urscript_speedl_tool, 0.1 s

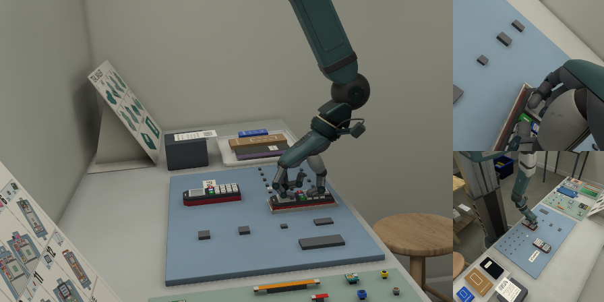R 112 418 1113, 0 100 -6, -100 0 -3, 11, tips 17 28 106, 18 66 108, 6 43 71. Camera 1249, -2 26 96, 100 9 0

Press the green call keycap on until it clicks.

speedl(in_tool([0.000, 0.001, -0.010, 0.00, 0.00, 0.00]), a=5)
rq_move(225)
set_thumb([0.000, 0.000, 0.000])
set_index([0.000, 0.000, 0.000])
set_middle([0.000, 0.000, 0.000])
